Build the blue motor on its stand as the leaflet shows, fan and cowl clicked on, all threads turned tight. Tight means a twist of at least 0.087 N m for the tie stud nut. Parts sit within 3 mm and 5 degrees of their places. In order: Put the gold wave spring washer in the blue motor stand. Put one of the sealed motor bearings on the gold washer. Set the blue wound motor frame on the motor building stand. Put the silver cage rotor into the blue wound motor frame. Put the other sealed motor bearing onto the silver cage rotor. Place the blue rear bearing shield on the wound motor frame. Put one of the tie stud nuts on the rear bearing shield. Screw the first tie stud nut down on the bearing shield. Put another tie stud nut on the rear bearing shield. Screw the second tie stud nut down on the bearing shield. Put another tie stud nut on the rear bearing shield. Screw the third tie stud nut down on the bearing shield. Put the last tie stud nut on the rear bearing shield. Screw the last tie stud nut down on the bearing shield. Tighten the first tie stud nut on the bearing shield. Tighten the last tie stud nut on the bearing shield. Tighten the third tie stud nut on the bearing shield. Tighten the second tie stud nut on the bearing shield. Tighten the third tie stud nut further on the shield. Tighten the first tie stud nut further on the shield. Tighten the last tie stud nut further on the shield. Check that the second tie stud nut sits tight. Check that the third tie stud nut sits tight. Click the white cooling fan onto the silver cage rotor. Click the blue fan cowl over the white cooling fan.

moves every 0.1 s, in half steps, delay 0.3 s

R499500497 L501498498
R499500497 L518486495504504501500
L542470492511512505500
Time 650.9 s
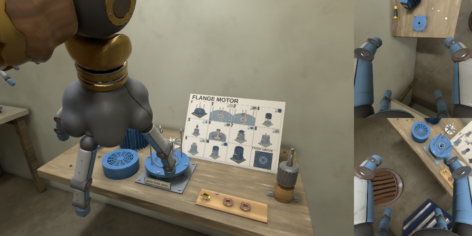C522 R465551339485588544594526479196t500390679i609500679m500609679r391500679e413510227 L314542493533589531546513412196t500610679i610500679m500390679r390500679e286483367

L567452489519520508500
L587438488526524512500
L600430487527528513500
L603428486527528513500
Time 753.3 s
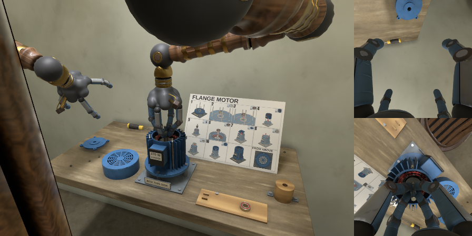C522 R484590437500600500408500538015t500484679i517500680m500518679r483500679e573494390 L396567486505557582410538479190t500605679i605500679m501396679r395500679e304471428

hold
hold
R502472497t500497500i503500500m500503500r497500500
R503440495t500491500i508500500m500509500r491500500
R507408490503500499500t500489500i511500500m500511500r489500500e512446493
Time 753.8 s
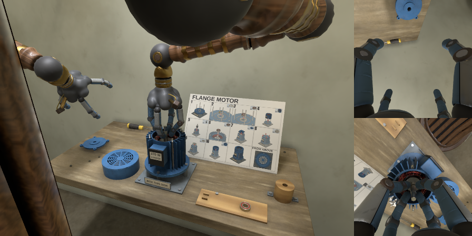C522 R484590437500600500408500538025t500478679i522500679m500522679r478500679e573494390 L396567486505557582410538479190t500605679i605500679m501396679r395500679e304471428

R517398482506498499500t500492500e520432480
R553452456519498496500
R586522428530500494500
R602560414535500494500
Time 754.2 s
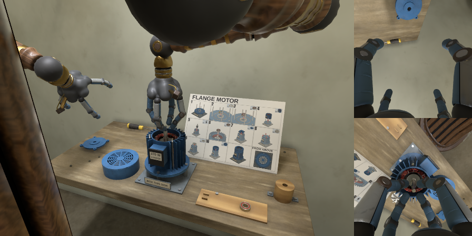C522 R484579436500600501408500538039t500470679i529500679m500529679r472500679e575487389 L396567486505557582410538479190t500605679i605500679m501396679r395500679e304471428

R601572413532500495500e581534381 Le504502505
R596574417522500495500e569536378
R593574420511500498500e558532376
R594574423498500499500e547516382
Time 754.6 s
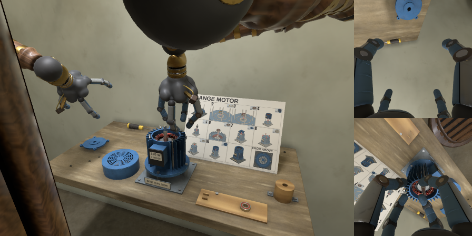C522 R500578424504598520407496537047t500467679i533500679m500533679r467500679e591484371 L395567486505557582410538479190t500605679i605500679m501396679r395500679e304471428

R596572424487500501500e536492394
R597574425476500503500
R598574428468500505500
R592570434468500505500
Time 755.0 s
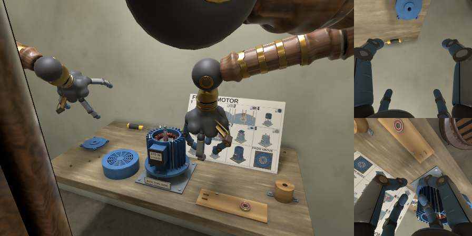C522 R521595408505595530407493536047t500467679i534500679m500533679r467500679e604490343 L396567486505557582410538479190t500605679i605500679m501396679r395500679e304471428

R579568442471500505500
R550564461479500503500
R525554481488500499500
R506530492496500499500
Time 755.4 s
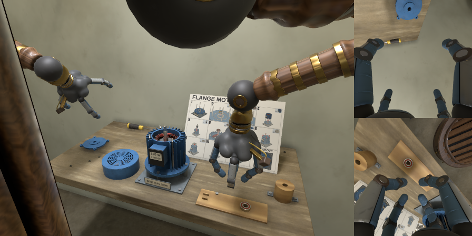C522 R542611392502599511407498537047t500467679i534500679m500533679r467500679e608485328 L396567486505557582410538479190t500605679i605500679m501396679r395500679e304471428

R499508497
hold
hold
hold
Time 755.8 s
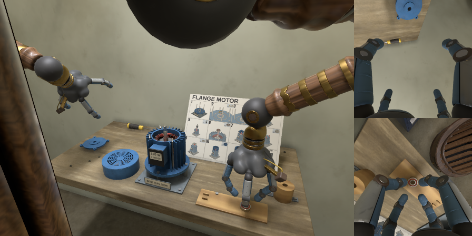C522 R549623386500600500407500537047t500467679i534500679m500533679r467500679e608489328 L396567486505557582410538479190t500605679i605500679m501396679r395500679e304471428

hold
R500500500
hold
R498498499
hold
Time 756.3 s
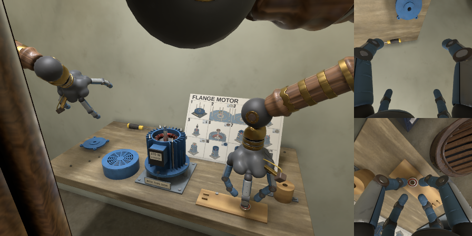C522 R549623386500600500407500537047t500467679i534500679m500533679r467500679e608489328 L396567486505557582410538479190t500605679i605500679m501396679r395500679e304471428

hold
R502518497
R506536494e499538494
R503544495e498562482
R502538497500500500500e496554488
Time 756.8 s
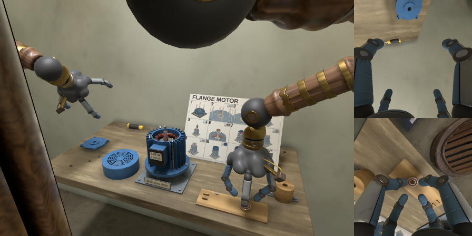C522 R549623386500600500407500537047t500467679i534500679m500533679r467500679e608489328 L396567486505557582410538479190t500605679i605500679m501396679r395500679e304471428

R499528497e496534499
R498518499e497518505
R498508499e498510503
Re499508502
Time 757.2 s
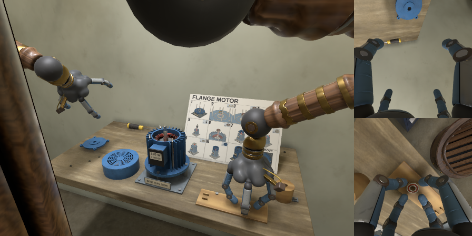C522 R549631385500600500407500537047t500467679i534500679m500533679r467500679e608499325 L396567486505557582410538479190t500605679i605500679m501396679r395500679e304471428

Ri500501500r499501500
hold
Rt500503500i498501500m500498500r502501500
Rt500504500i496500500m500496500r504501500
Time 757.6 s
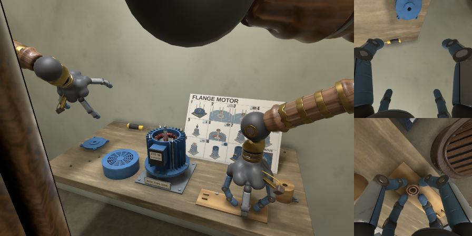C522 R549633386500600500407500537047t500466679i534499679m500533679r467499679e608501325 L396567486505557582410538479190t500605679i605500679m501396679r395500679e304471428

Rt500505500i496500500
Rt500505500i496500500m500496500r504500500
Rt500504500i496500500m500496500r504500500
Rt500504500i496500500m500496500r504500500
Rt500504500i496500500m500496500r504500500
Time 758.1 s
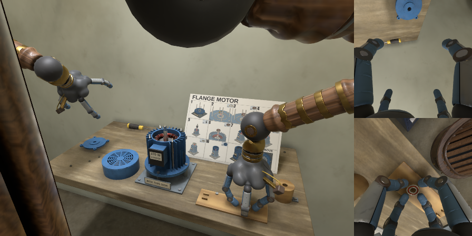C522 R549633386500600500407500537040t500470679i530500679m500530679r470500679e608501325 L396567486505557582410538479190t500605679i605500679m501396679r395500679e304471428

Rt500504500i496500500m500496500r504500500
Rt500501500i500501500m499500500r500499500
Rt500503498i496500498m500496498r504500498
Rt500506497i491500496m500491496r509500496
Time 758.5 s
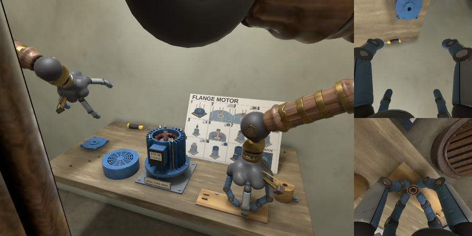C522 R549633386500600500407500537033t500474679i527500679m500526679r474500679e608501325 L396567486505557582410538479190t500605679i605500679m501396679r395500679e304471428

hold
Rr508500496
Ri493500497
hold
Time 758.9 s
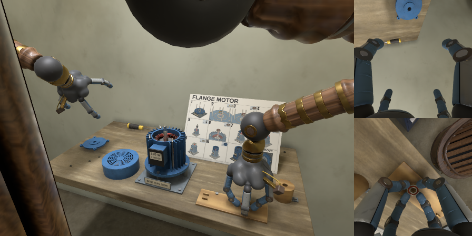C522 R549633386500600500407500537031t500475678i525500678m500525678r475500678e608501325 L396567486505557582410538479190t500605679i605500679m501396679r395500679e304471428

hold
R499480497
R498450499
R491414506
R478394514
R452396536
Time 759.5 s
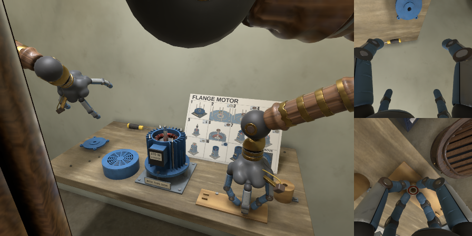C522 R549630386500600500407500537030t500475678i525500678m501525678r476500678e608500325 L396567486505557582410538479190t500605679i605500679m501396679r395500679e304471428

R428408555r507499497e483456580
R411422569e474470605
R404432573e468482610
R401436574e460488611
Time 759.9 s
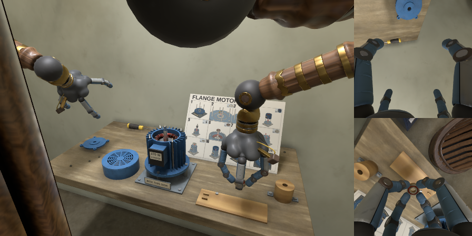C522 R542609391500600500407500537030t500475679i525500678m501525678r476500678e608487328 L396567485505557582410538479190t500605679i605500679m501396679r395500679e304471428

R402438572e450488611
R402440572
R404438573
R404440573e436488597
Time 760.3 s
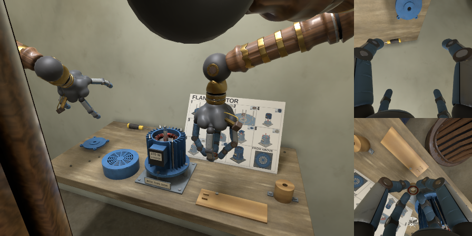C522 R522594407500600500407500537030t500475679i525500678m501525678r476500678e601481351 L396568486505557582410538479190t500605679i605500679m501396679r395500679e304471428

R405440571e428482594
R409442569e427484586
R416452565e429490575
R439486546e447504554
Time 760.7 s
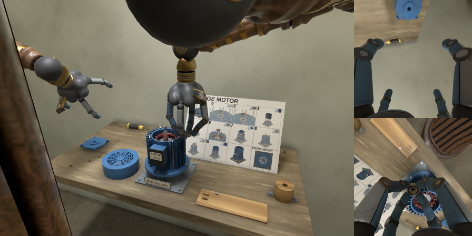C522 R500581424500600500407501537030t500475679i525500678m501525678r476500678e588478373 L396567486505557582410538479190t500605679i605500679m501396679r395500679e304471428

R467518524
R490522508
hold
hold
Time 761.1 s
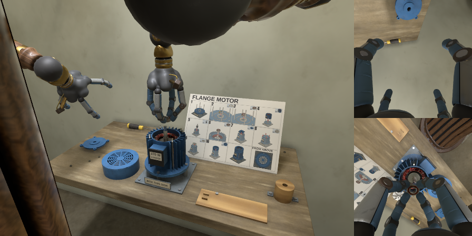C522 R484575436501600499407501537030t500475679i525500678m501525678r476500678e574476389 L395567486505557582410538479190t500605679i605500679m501396679r395500679e304471428

R501498496
hold
hold
hold
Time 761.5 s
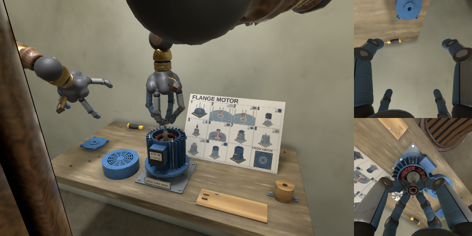C522 R484577437500600500407500537030t500475679i525500678m501525678r476500678e573478391 L396567486505557582410538479190t500605679i605500679m501396679r395500679e304471428

hold
Ri492501496m499493496r506500497
hold
hold
R502502497
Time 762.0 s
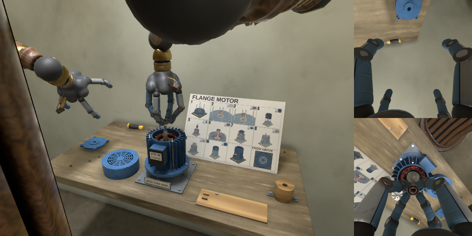C522 R483577437500600500407500537030t500475679i525500678m501525678r476500678e573478391 L395567486505557582410538479190t500605679i605500679m501396679r395500679e304471428

R502506497
R502510497
R502510497
R502510497
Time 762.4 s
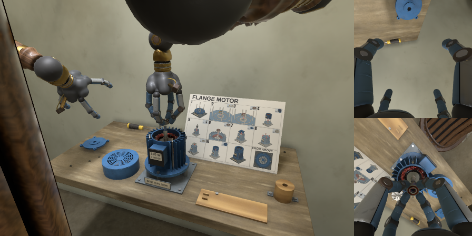C522 R484577437500600500407500537030t500475679i525500678m500525678r475500678e573478391 L395567486505557582410538479190t500605679i605500679m501396679r395500679e304471428

R501508498
R501508498
R501510498
R501510496
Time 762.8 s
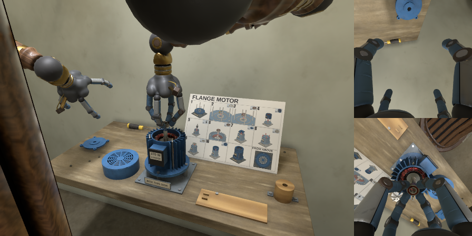C522 R484580437500600500407500537030t500475679i525500678m500525678r475500678e573480391 L396567486505557582410538479190t500605679i605500679m501396679r395500679e304471428

R501510496
R501510496t500505497i493500497m500493497r507500497
R501510498
R501510498
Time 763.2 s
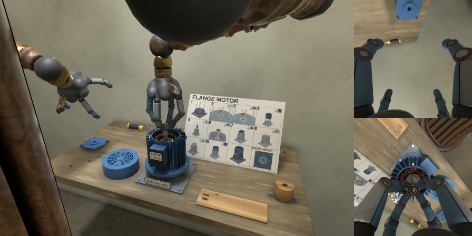C522 R484582437500600500407500537030t500475679i525500678m500525678r475500678e573481391 L396567486505557582410538479190t500605679i605500679m501396679r395500679e304471428

R502510497
R501510496
Re495500504
hold
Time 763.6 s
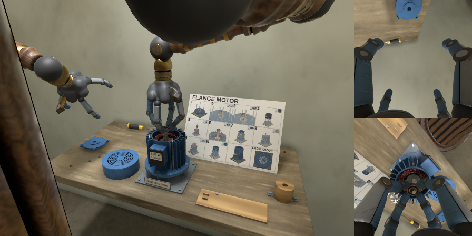C522 R484585437500600500407500537030t500475678i525500678m500525678r475500678e572483391 L396567486505557582410538479190t500605679i605500679m501396679r395500679e304471428

R502500497
hold
Rt500504498i494500497m500494497r506500497
Rt500502499i498500499m500497499r503500499
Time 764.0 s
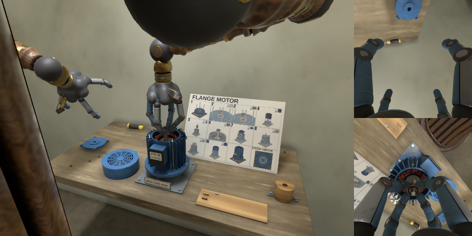C522 R484586437500600500407500537030t500475678i525500678m500525678r475500678e572483392 L395567486505557582410538479190t500605679i605500679m501396679r395500679e304471428

Rt500499500i501500500m500501500r499500500
R501496498i501500500m500501500
R501490498t500498500i502500500m500502500r498500500
R501484498t500498500r498500500
R501484498
R501490498t500498500i501500500m500501500r498500500
Ri501500500m500501500r498500500
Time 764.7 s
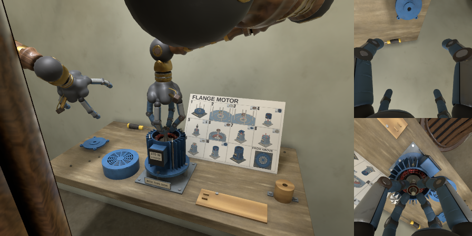C522 R484585437500600500407500537034t500474678i527500678m500527678r474500678e572483391 L396567486505557582410538479190t500605679i605500679m501396679r395500679e304471428

Ri502500500m500502500
Rt500499501i501500501m500501501
Rt500500501i500500501m500500501r501500501
Rt500506500i493500500m500494500r507500500
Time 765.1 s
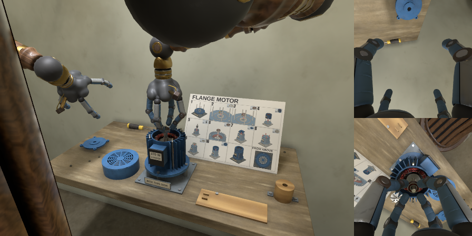C522 R484583437500600500407500537038t500471678i529500678m500529678r471500678e572482391 L396567486505557582410538479190t500605679i605500679m501396679r395500679e304471428

Rt500505500i495500500m500495500r510500500
Rt500505500i494500500m500495500r506500500
Rt500505500i495500500m500495500r505500500
Rt500501500i499500500m500499500r501500500
Rt500504498i494500497m500494497r507500497
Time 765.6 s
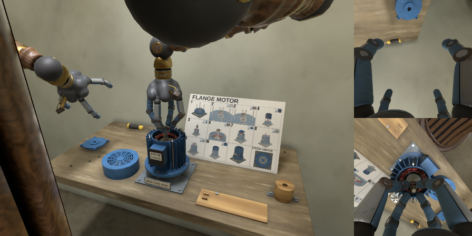C522 R484583437500600500407500537030t500476679i525500679m500525679r477500679e572482391 L396567486505557582410538479190t500605679i605500679m501396679r395500679e304471428

R502504497t500501500i499500500m500499500r501500500
R502510497t500503499i495500498m500495498r505500498
R502518497t500504498i493500497m500494497r506500497
R501520498t500504498i492500496m500493496r507500496
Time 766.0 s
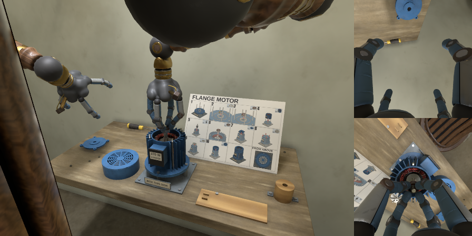C522 R484583437500600500407500537022t500479678i520500678m500521678r482500678e572482391 L396567486505557582410538479190t500605679i605500679m501396679r395500679e304471428

R502524497i491501496r508500496
R502528497t500502499m500493497
R502534497e496518507
R502536497e493518507
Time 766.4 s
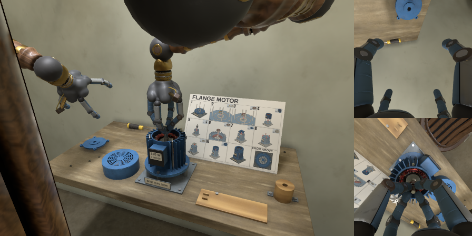C522 R484585437500600500407500537017t500482677i521498678m500519677r481499678e572483391 L395567486505557582410538479190t500605679i605500679m501396679r395500679e304471428

R502536497e495518504
R503536495
R503534495
R502534497
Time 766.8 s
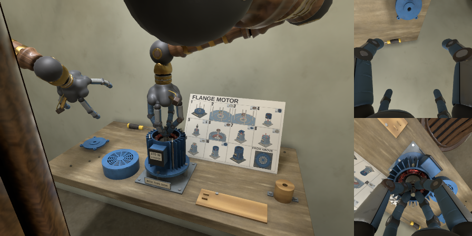C522 R484588437500600500407500537017t500482677i521498678m501519677r481499678e572485392 L395567486505557582410538479190t500605679i605500679m501396679r395500679e304471428

R502528497
hold
hold
R502500497 L496528509486508510500t500496500i495500500m499505500r504500500
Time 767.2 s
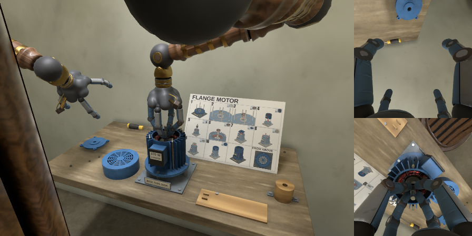C522 R484590437500600500407500537017t500482677i521498678m500519677r481499678e571486392 L395567485505557582410538479190t500605679i605500679m501396679r395500679e304471428

R503468495 L491560521470516521500t500491500i490500500m499510500r510500500
R505424496e508452491 L486590529454526530500t500489500i488500500m500512500r512500500e564420540
R512396493503500499500i497500499m500498499r503500499e512430486 L483606529445534533500t500491500i488500500m500512500r511500500e594410557
R533422483507500493500i497500499m500499499r502500499 L482592527451532527500t500494500i488500500m500512500r511500500e602426560
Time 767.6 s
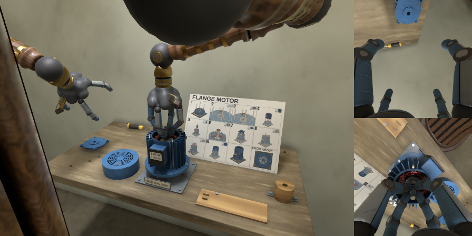C522 R484590437500600500407500537015t500483677i519499678m500518677r482500678e571486392 L395572487505563577407532480184t500602679i602500679m500399679r398500679e305470429

R553464478511500491500t500501500i498500499m500499499 L487570523459526518500t500496500i488500500m500512500r512500500e596448554
R540488483507500493500t500495503i506500503m500506503r493500503 L493540510475516510500t500495500i489500500m500510500r511500500e563470535
Rt500498501i502500501m500502501r498500501 L499510502t500493500i495500500m500505500r505500500e531488515
Rt500497502i506500503m500505503r493500503 Lt500491500i496500500m500503500r504500500e513496506
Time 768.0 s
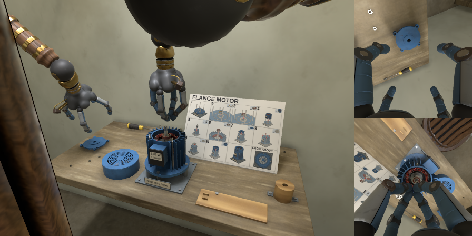C522 R489573436503600504407502537010t500484676i513500675m500514675r488500675e575474388 L391594493504587550400507496157t500591679i587500679m500414679r412500679e321455439

Rm500503502 Li499500500r501500500
Lt500491500i480500499m500520499r520500499
Lt500500499i499500500m500501500r502500500
R527498489505500496500 L503504499496502502500t500499499r498500500e509504508
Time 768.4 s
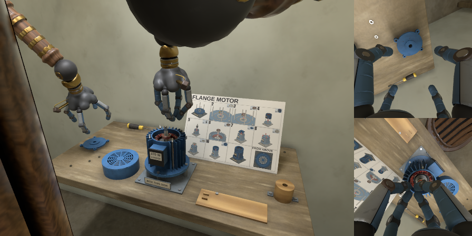C522 R492573435505600506407503537017t500481678i517500677m500517677r483500677e577471385 L390598494504590543400504500141t500582679i579500679m500421679r420500679e328450443

R593492465520500484500 L500528507486512507500e529512522
R640488449530500477500 L498548513478518512500t500499500e544518534
R616490455525500481500 L497550515475520510500e551522536
R572494471514500486500 L495548516476520508500e546524533
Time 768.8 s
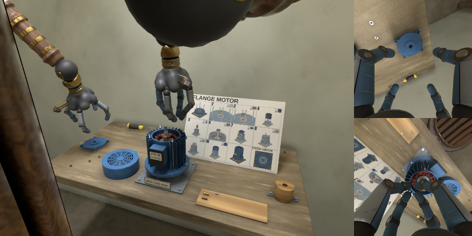C522 R496572434508599509407504538019t500481679i519500678m500519678r480500678e578471384 L390599494503592540400503502134t500579679i575500679m500425679r425500679e329450443

R550496483510500488500 L491550518477518506500e538534530
R549498484510500488500 L489550517477518506500e519552525
R564498475513500487500 L490550515475520505500e492578516
R595496465519500482500 L491552513473522504500e471606507
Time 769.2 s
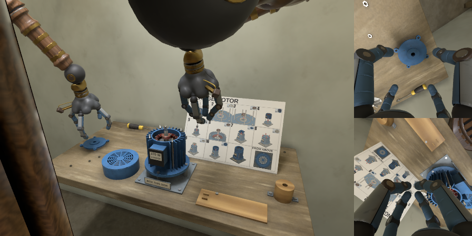C522 R519570426521595525408510538019t500481679i519500678m500519678r480500678e589462368 L389611497502597522401498517136t500578679i577500679m500423679r423500679e337455450

R618494456524500478500 L494542508477518502500e472606503
R627494452527500477500 L499520502489510502500e484560499
R629494454527502477500 Le501522503
R628498455527502477500
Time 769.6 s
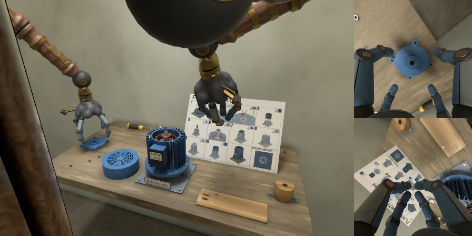C522 R537570421532588536410516540019t500481679i519500678m500519678r480500678e595458356 L387623501500600503405500532136t500578679i577500679m500423679r423500679e336470453

R621498458525500476500e527514393
R612498461524500478500e520516398
R596496468520500480500e516522407
R573498474517500485500e514544411
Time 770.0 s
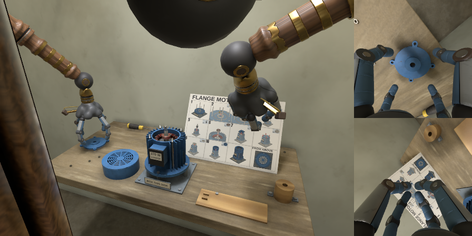C522 R565568412545573552413522544019t500481679i519500678m500519678r480500678e604458331 L387624501500600500406500534136t500578679i577500679m500423679r423500679e334477452

R545498482511502491500e512546431
R521500490e506530466
Re502510497
R497500501501500498500
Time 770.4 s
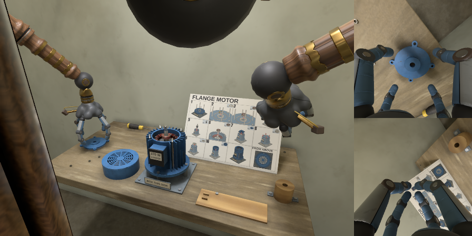C522 R584567406553559561416527547019t500481679i519500678m500519678r480500678e608462309 L387624501500600500406499534136t500578679i577500679m500423679r423500679e334477453

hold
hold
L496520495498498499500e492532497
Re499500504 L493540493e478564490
